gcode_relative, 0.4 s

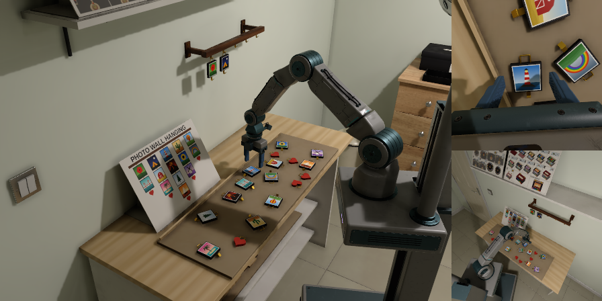R 505 -319 62, -1 0 -100, -82 58 1, 71. Base. Camera 388 1290 1061, 13 -85 -50, -99 -14 -1

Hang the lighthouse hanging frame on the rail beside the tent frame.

G91 G1 X-0.2 Y0.0 Z-14.1 A0.1 B0.2 C-0.2 S70.8
